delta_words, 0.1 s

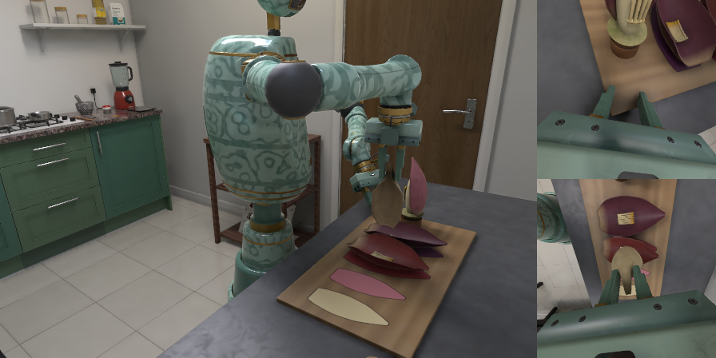R 264 282 797, 0 100 0, 88 0 -47, 24. L 329 486 1051, 27 76 -59, -91 0 -41, 40. Base. Camera 512, -1 34 94, 100 4 0

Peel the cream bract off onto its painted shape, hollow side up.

R left 11 near 20 tipnear 1 cw 9 tipleft 1 close 2 L down 4 tipleft 1 B500500500
